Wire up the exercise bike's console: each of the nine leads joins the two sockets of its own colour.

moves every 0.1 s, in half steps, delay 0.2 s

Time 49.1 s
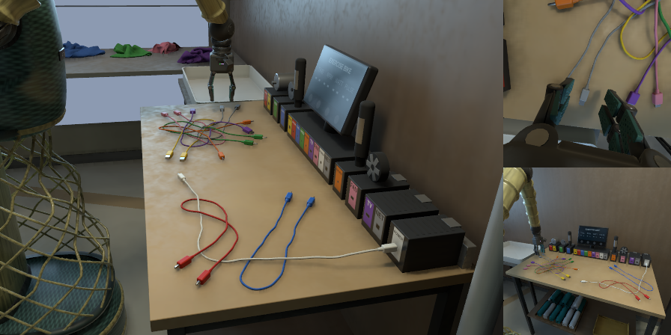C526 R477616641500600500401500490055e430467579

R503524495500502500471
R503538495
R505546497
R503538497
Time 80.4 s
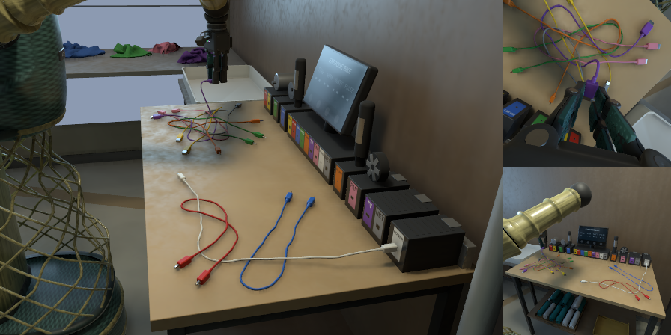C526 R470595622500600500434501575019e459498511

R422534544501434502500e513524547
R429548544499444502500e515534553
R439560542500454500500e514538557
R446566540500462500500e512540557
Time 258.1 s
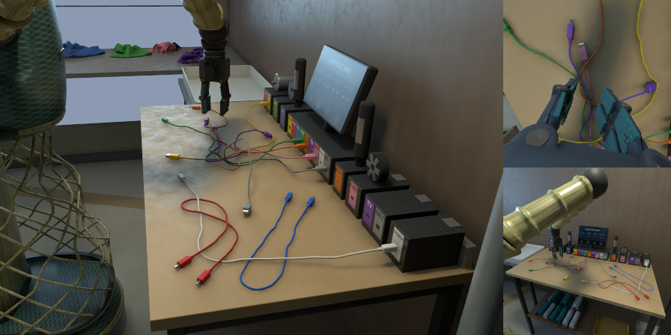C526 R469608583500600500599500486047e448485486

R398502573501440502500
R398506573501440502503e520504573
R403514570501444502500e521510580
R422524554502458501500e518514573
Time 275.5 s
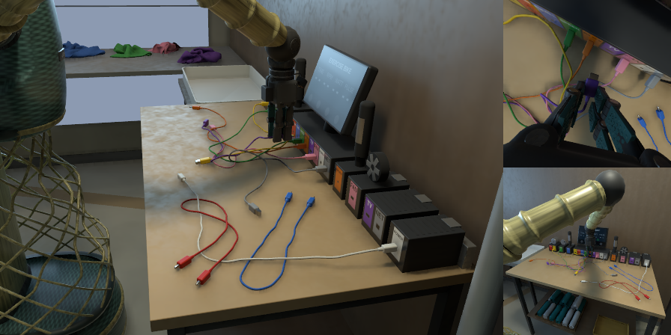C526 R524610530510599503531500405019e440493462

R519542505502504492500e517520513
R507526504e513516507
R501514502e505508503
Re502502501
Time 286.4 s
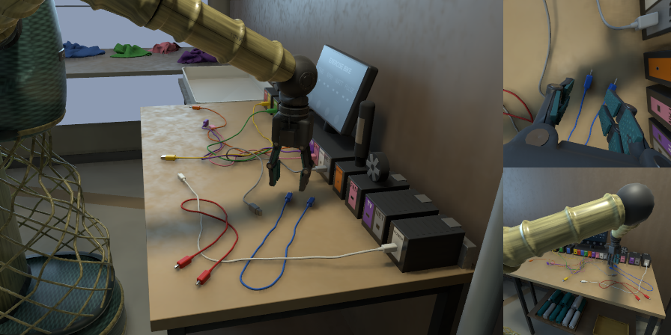C526 R524616478500600500595500468055e425505436

R498544506
R498550506500500500479e515520506
R499538504e512520503
R499522502e504514499
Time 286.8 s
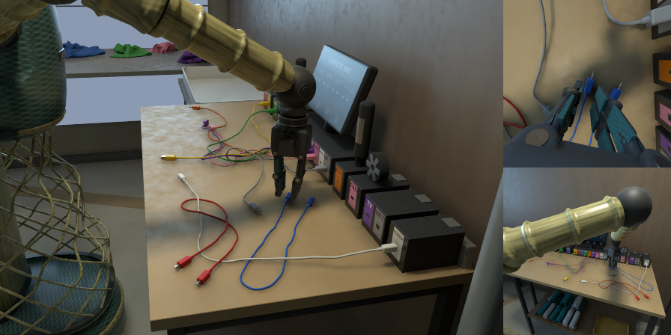C526 R523624478500600500595500469023e427508437

R499508502
hold
hold
R499498502500500500477
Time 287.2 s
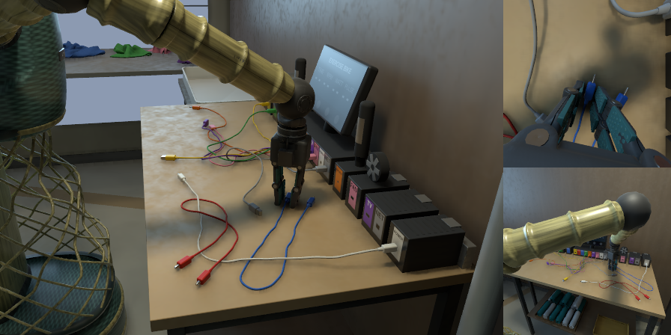C526 R523627478500600500595500469022e428510437

hold
hold
hold
hold
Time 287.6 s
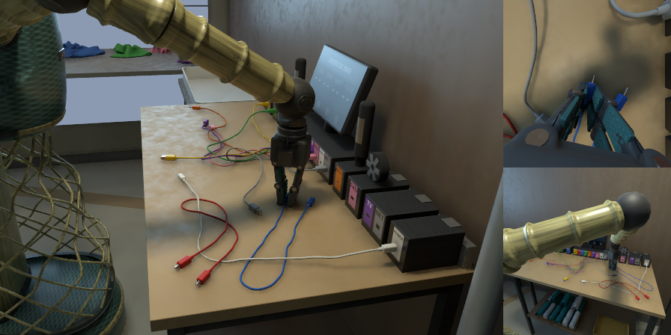C526 R523627478500600500595500469012e428510437

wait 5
R499482502
R499462502
R499430504
R498408508500502500500e477464492
R498408531498510499500e485462502
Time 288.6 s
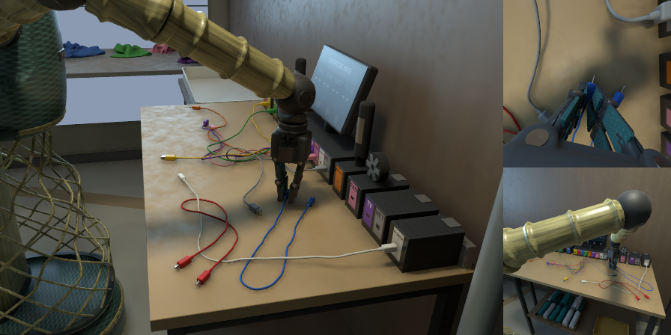C526 R523622478500600500595500469012e426506437

R498430555498520501500
R500462587499532502500
R500490612500540500500
R497506623500544500500e546472568
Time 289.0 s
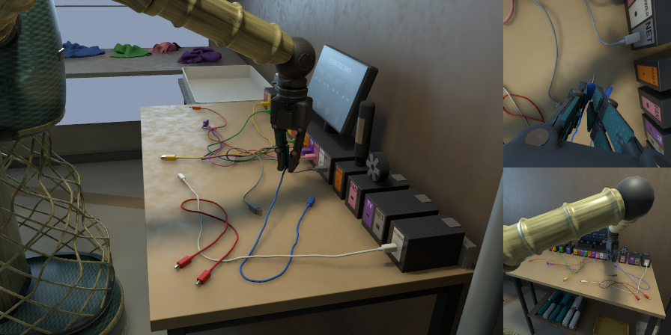C526 R523605490500600500589500455012e426498441

R497510623500544500500e546478570
R496512621502544501500e545480574
R497510621502544499500e545478582
R497510623501546498500e544480586
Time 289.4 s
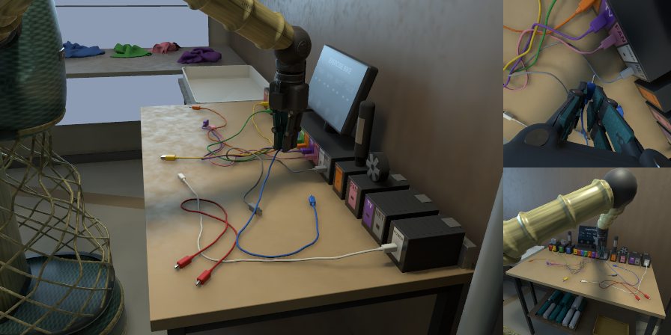C526 R523606512500600499573500432012e436492457

R497510623500546500500e542482592
R497510621500544500500e539484595
R499512615500542500500e536488594
R502524596502536499500e533500581
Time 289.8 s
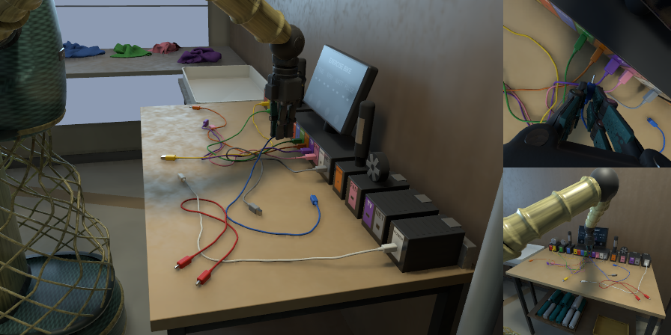C526 R522609539500600499546499411012e445487477

R506536572502526499500e529514563
R510542540502514499500e525524540
R512542516e519528522
R508528502e513520507
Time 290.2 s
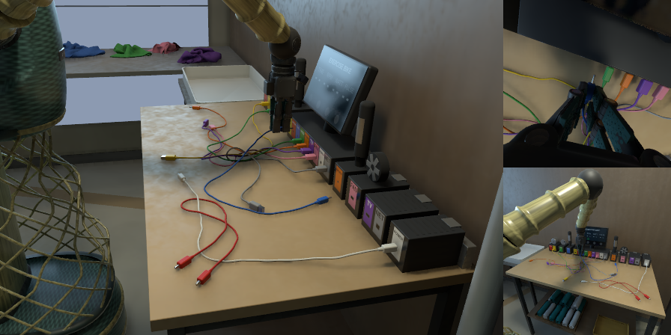C526 R524615557500600500524500403012e452490492

R502514499500500500500e505510503
Re501502502
R500500500
hold
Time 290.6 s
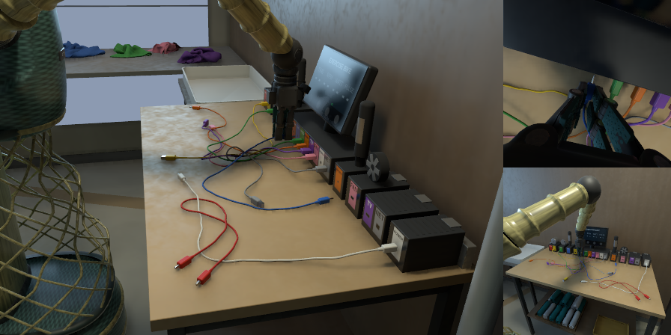C526 R525620558500600500523500403012e454492493

hold
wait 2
R501498502
R505498503
R507498504
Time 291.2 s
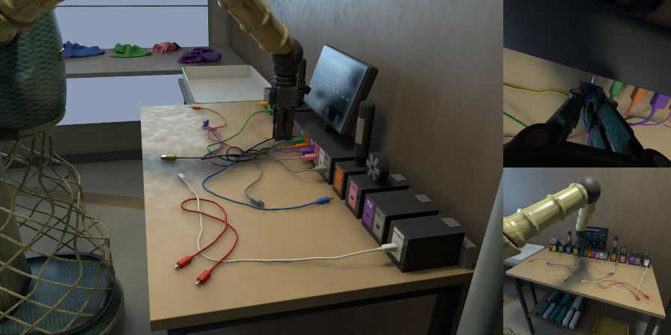C526 R525620558500600500523500403012e454492493

R507500504
R511500505
R514500504
hold
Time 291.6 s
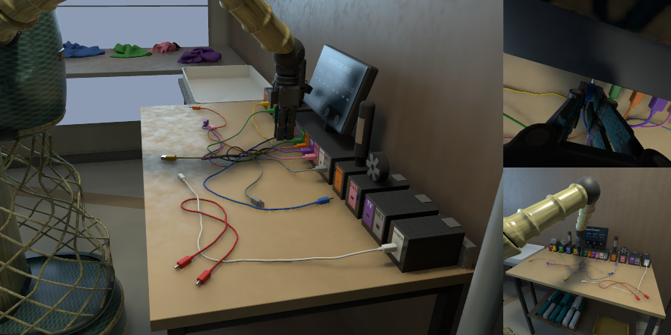C526 R527620559500600500523500403012e454493494

R505500503
hold
hold
R510500503
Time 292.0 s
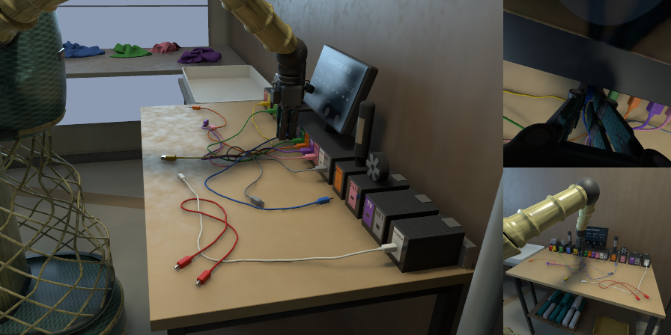C526 R528620559500600500523500403012e455494495

R517500505
R523500508
R525500508
R521502506
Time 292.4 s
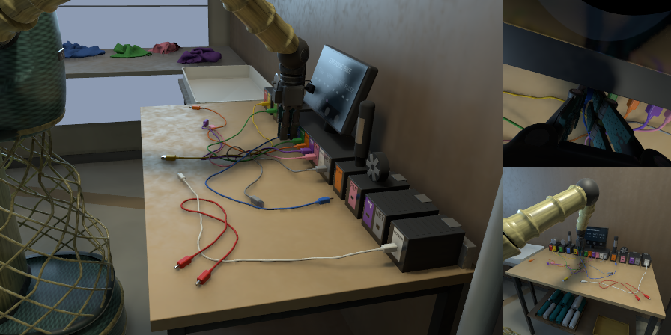C526 R530620559499600499523500403012e456495496

R517500505
R508500502e498500491
R500500500
R498500501
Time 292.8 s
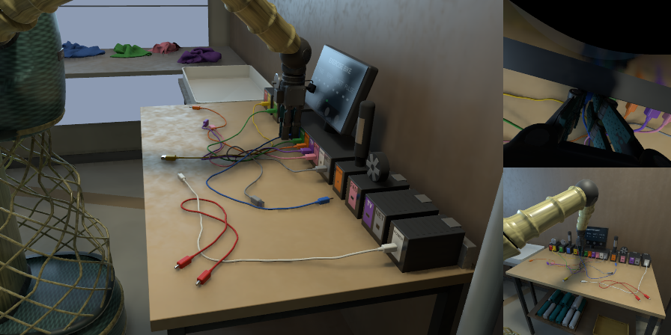C526 R530620559499600499523500403012e456495496

hold
hold
R499500502500500500510
R499500502500500500509
hold
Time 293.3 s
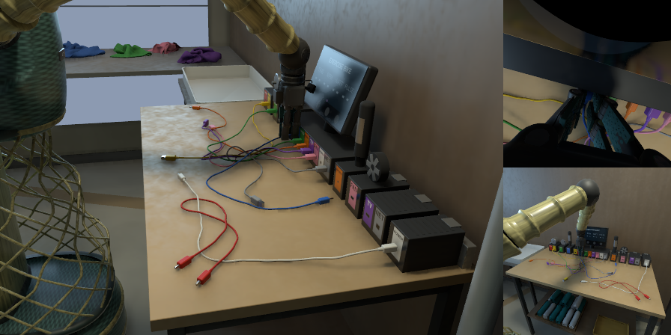C526 R530620560500600500522500403012e455495496

hold
R498490499
R496476499
R486458490
